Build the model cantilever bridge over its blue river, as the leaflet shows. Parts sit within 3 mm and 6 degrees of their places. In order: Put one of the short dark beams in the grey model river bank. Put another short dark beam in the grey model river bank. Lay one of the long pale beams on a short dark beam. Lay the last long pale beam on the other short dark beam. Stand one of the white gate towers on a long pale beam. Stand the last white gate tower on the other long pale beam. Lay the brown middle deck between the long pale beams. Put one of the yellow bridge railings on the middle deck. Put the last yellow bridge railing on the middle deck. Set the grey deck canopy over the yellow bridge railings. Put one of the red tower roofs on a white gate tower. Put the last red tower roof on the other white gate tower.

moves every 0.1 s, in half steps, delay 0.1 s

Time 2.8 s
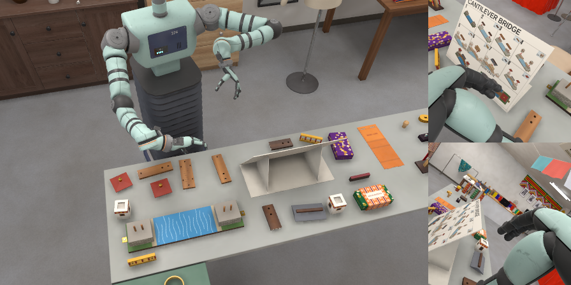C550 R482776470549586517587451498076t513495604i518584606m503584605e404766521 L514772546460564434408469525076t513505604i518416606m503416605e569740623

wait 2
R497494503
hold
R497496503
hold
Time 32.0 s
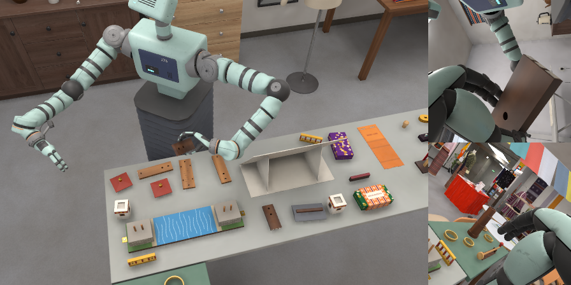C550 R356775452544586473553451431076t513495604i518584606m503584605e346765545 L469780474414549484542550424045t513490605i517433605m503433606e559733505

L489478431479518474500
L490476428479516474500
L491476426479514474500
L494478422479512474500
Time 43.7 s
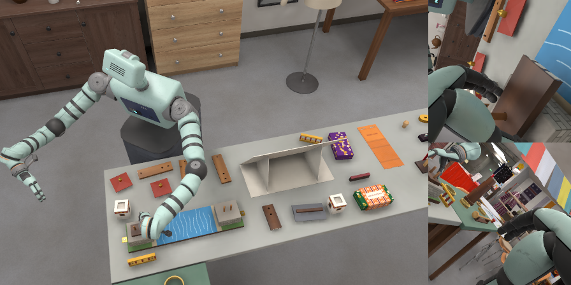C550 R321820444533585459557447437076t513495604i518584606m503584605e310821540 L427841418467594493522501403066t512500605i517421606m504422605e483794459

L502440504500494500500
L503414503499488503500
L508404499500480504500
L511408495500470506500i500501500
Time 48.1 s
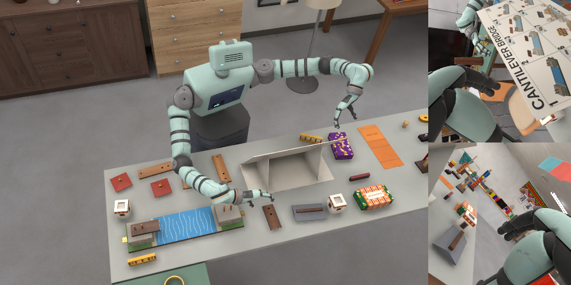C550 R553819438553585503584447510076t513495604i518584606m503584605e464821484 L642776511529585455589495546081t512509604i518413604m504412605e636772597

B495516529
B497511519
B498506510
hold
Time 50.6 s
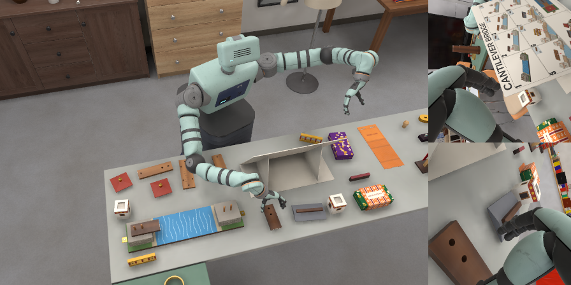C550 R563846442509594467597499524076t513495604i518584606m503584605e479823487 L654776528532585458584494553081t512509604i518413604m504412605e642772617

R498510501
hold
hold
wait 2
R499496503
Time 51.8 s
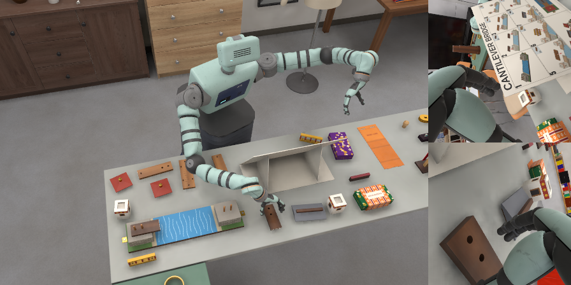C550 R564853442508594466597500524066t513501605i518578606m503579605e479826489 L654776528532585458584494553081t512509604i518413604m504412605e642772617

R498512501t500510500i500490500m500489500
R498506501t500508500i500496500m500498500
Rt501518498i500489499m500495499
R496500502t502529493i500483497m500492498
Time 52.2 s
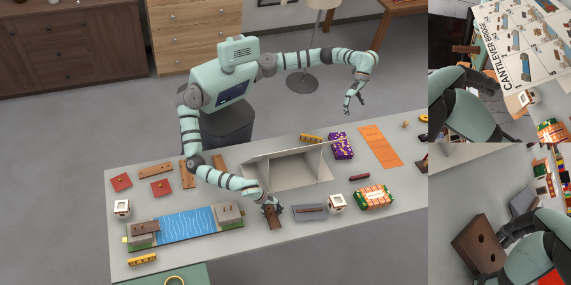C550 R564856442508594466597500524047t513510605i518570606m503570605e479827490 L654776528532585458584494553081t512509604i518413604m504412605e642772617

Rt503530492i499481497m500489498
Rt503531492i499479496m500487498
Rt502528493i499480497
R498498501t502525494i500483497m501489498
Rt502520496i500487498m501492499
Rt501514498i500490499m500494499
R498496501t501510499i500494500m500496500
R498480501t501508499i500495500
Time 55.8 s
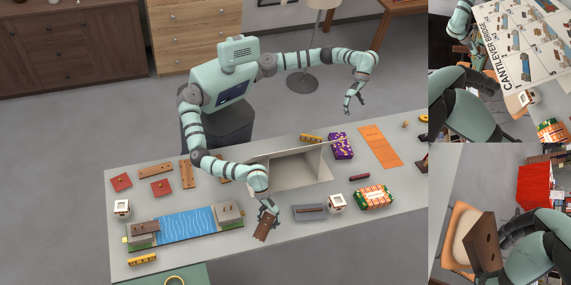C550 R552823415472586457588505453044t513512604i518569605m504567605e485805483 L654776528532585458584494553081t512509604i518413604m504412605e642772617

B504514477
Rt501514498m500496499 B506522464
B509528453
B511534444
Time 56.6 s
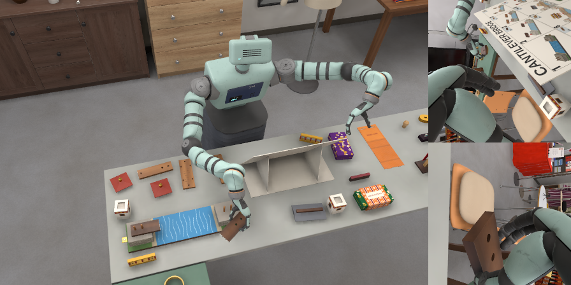C550 R519823414462586467572505430044t513512604i518569605m503567605e476805496 L649776493519585450596494527081t512509604i518413604m504412605e662772586

B515544426
B514543428
B513540432
B512536439
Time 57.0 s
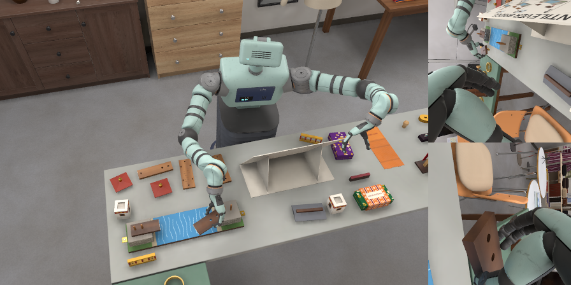C550 R495823420455586477554505416044t513512604i518569605m503567605e471805510 L639776468507585447600494505081t512509604i518413604m504412605e672772555

B510531448
B508526458
B505519469
B503511481
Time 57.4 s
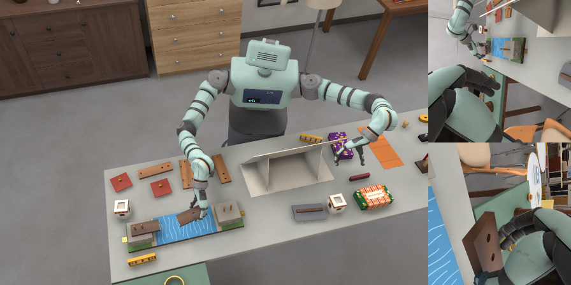C550 R479823427452586484540505409044t513512604i518569605m503567605e469805522 L629776451499585447599494489081t512509604i518413604m504412605e675772529

hold
hold
hold
hold
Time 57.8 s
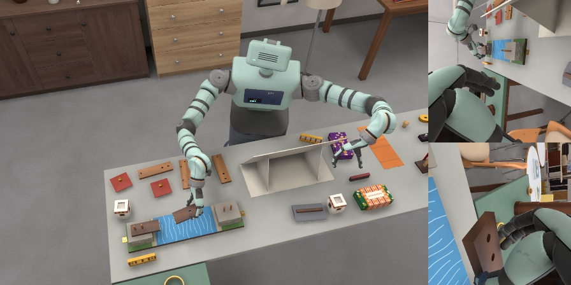C550 R477823428452586485539505408044t513512604i518569605m503567605e469805523 L627776451498585447599494488081t512509604i518413604m504412605e675772527

hold
R525496509500504496500
R551496520501506491500
R571498527500510489500
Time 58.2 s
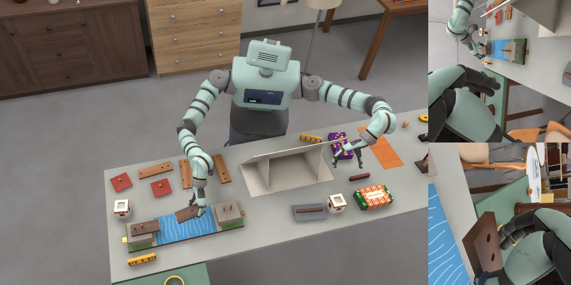C550 R481823429453587486537505407044t513512604i518569605m503567605e469805523 L628776451498585447599494488081t512509604i518413604m504412605e675772527

R586498530501512487500
R595498531501512487500
R593500531501512487500
R581504530500512489500
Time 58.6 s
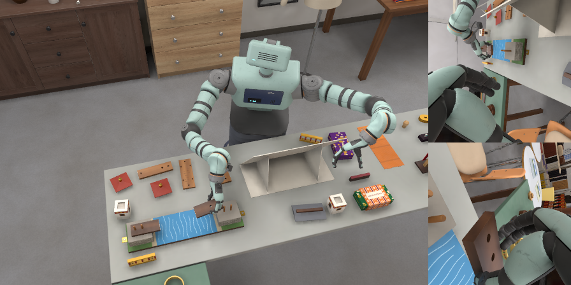C550 R500823435461591489529502404044t513512604i518569605m503567605e474809521 L628776451498585447599494488081t512509604i518413604m504412605e675772527

R566506525499510492500
R538512515500506494500
R511516506
R500510504
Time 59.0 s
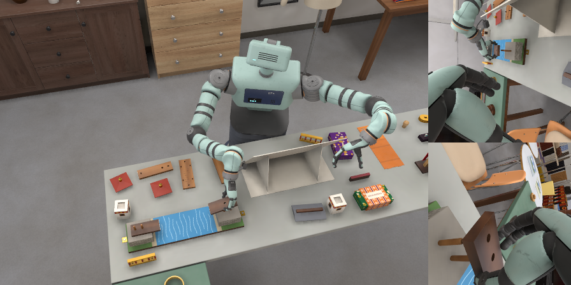C550 R513827439465593492523500403044t513512604i518569605m503567605e480813520 L628776451498585447599494488081t512509604i518413604m504412605e675772527

hold
R497496503
hold
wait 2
R496496502
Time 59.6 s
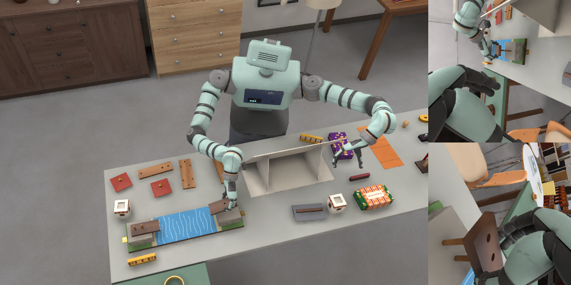C550 R513827439465593492524500403044t513512604i518569605m503567605e480813520 L628776451498585447599494488081t512509604i518413604m504412605e675772527

hold
R497496503
hold
hold
R499496503499500507500
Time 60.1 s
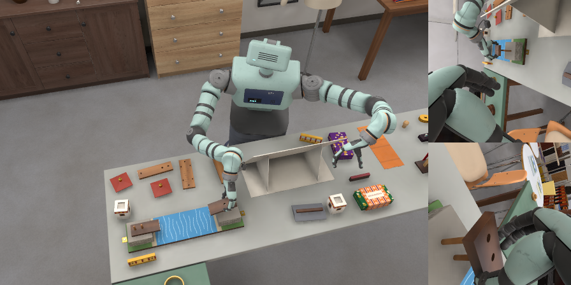C550 R512827439465593492524500403044t513512604i518569605m503567605e480813520 L628776451498585447599494488081t512509604i518413604m504412605e675772527

R500498504495500513500
R502498506490500519500
R502500506490500523500
R502500506492498523500
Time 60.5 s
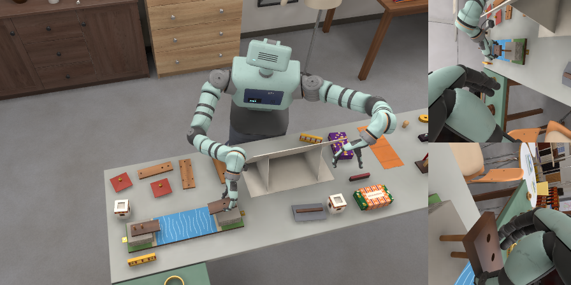C550 R512828439453587486524498403044t513512604i518569605m503567605e481814520 L628776451498585447599494488081t512509604i518413604m504412605e675772527

R502500504493498520500
R500498504493500516500
R500498504494500511500
hold
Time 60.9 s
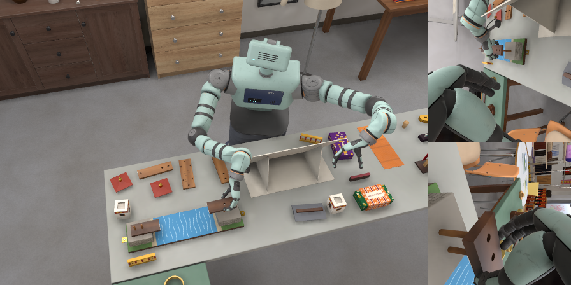C550 R512828439443580482525496403044t513512604i518569605m503567605e481814520 L628776451498585447599494488081t512509604i518413604m504412605e675772527

hold
R499496503500500500500
hold
R500498504
R500502504
R499506503
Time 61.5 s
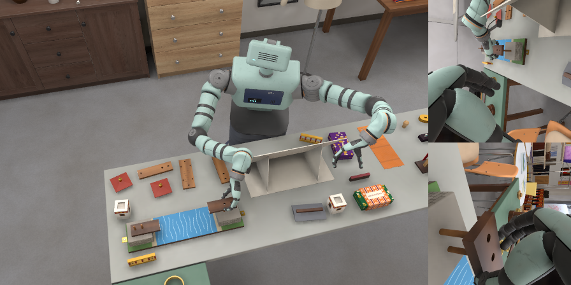C550 R512828439442579482525496403044t513512604i518569605m503567605e482814520 L628776451498585447599494488081t512509604i518413604m504412605e675772527

R499508503
R497508503
R497508503
R499508503
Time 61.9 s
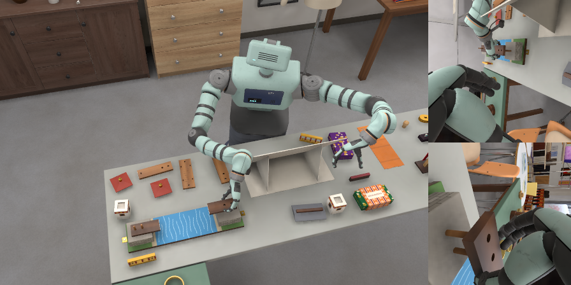C550 R512831439442579482525496403044t513512604i518569605m503567605e481816521 L628776451498585447599494488081t512509604i518413604m504412605e675772527

R499508503
R499506503
R499506503
R499508503
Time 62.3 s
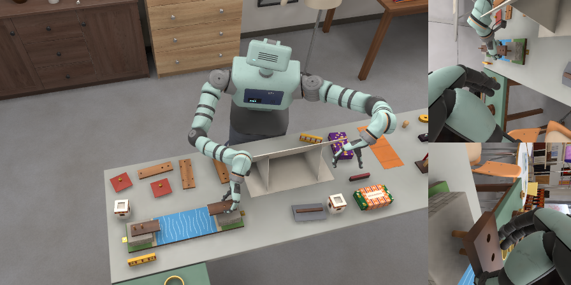C550 R512833439442579482525496403044t513512604i518569605m503567605e481817521 L628776451498585447599494488081t512509604i518413604m504412605e675772527

R497508503
R497508503
R499508503
R499508503
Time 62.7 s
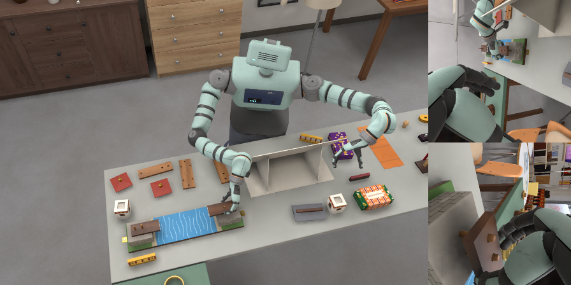C550 R512835439442579482525496403044t513512604i518569605m503567605e481818521 L628776451498585447599494488081t512509604i518413604m504412605e675772527

R499508503
R499508503
R497506503
R497506503e499496498
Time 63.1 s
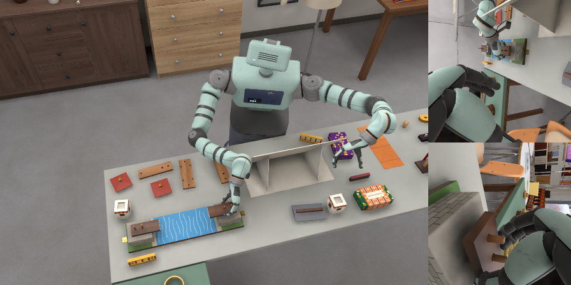C550 R512838439442579482525496403044t513512604i518569605m503567605e481819522 L628776451498585447599494488081t512509604i518413604m504412605e675772527

R499508503
R500508504
R500508504
R499504503
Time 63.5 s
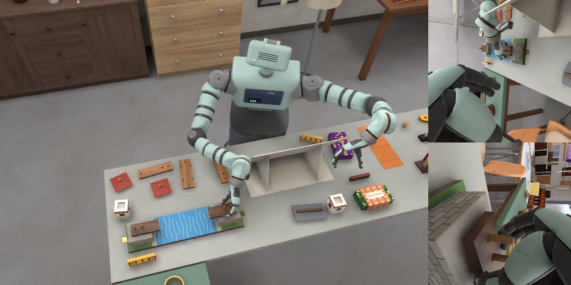C550 R512840439442579482525496403044t513512604i518569605m503567605e481819522 L628776451498585447599494488081t512509604i518413604m504412605e675772527

hold
Rt502514498i499489499
hold
Rt502513498i499490499
Rt501506500i500496500m500498500
Rt500499500i501500500m500501500
Rt500499500i500501500
Rt500498500i500502500m500502500
Rt500498500i500502500m500503500
Rt500496500i500504500m500505500
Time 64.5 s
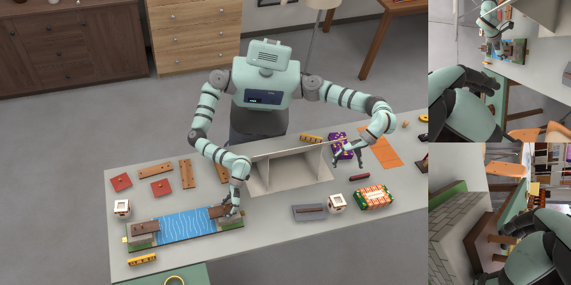C550 R512841439442579482525496403047t513510604i518571605m503567605e481819522 L628776451498585447599494488081t512509604i518413604m504412605e675772527

Rt500490500i500509500m500511500
Rt500486500i500511500m500514500
Rt500489500i500509500
Ri500504500
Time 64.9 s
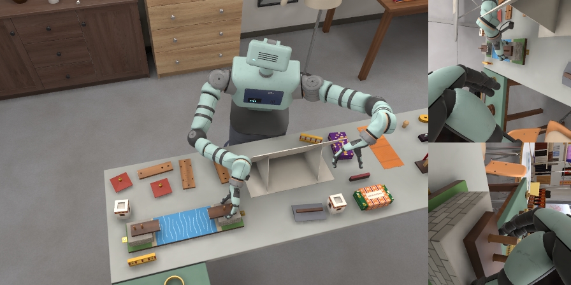C550 R512841439442579482525496403065t513501605i518580606m503578605e481820522 L628776451498585447599494488081t512509604i518413604m504412605e675772527

hold
hold
R499484503
R497466503
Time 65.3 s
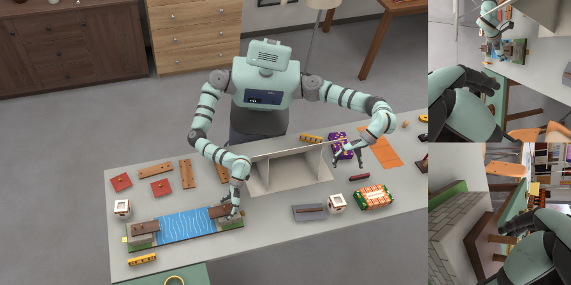C550 R512840439442579482525496403076t513495605i518584606m503584605e481819522 L628776451498585447599494488081t512509604i518413604m504412605e675772527

R474450500502500495500
R446440494507498486500
R422448510514498477500
R413464535519500473500
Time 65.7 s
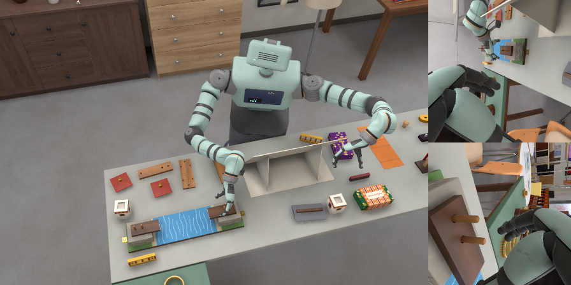C550 R505830439448584485526498403076t513495605i518584606m503584605e477815522 L628776451498585447599494488081t512509604i518413604m504412605e675772527

R416478560518502475500e428494536
R428486577517504478500
R436492587516504481500
R440498591515502483500
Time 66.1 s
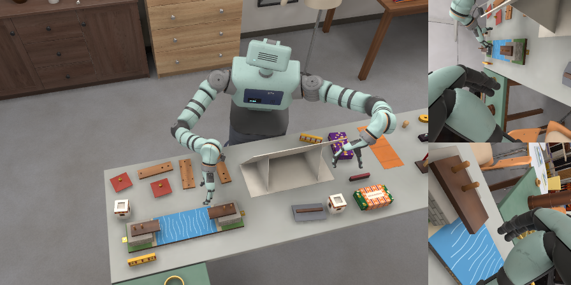C550 R487827455466594498525507403076t513495605i518584606m503584605e457814533 L627776451498585447599494488081t512509604i518413604m504412605e675772527

R440504591511502485500
R437506588508502484500
R433508585508500484500
R431512584507500484500
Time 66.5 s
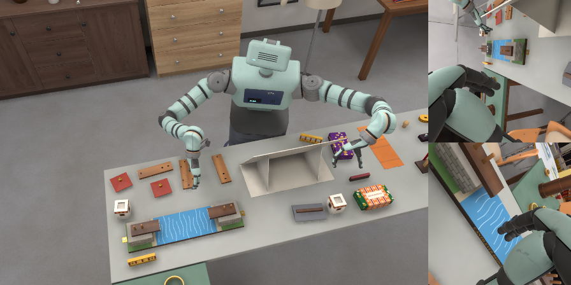C550 R475828472476597503525509404076t513495605i518584606m503584605e445815546 L627776451498585447599494488081t512509604i518413604m504412605e675772527

R429516581503500486500e455512596
R426518578503498486500e468518595
R422522573501496487500e478524595
R420526569498496486500e489530591
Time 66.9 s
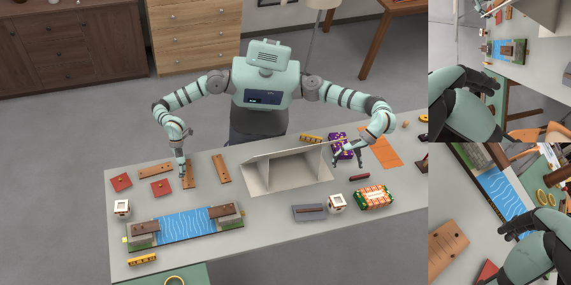C550 R458832491488599504529507404076t513495605i518584606m503584605e433818574 L627776451498585447599494488081t512509604i518413604m504412605e675772527

R418534564498496486500e500540580
R418542557497494488500e510548567
R430552546498494490500e518550549
R448560532500496494500
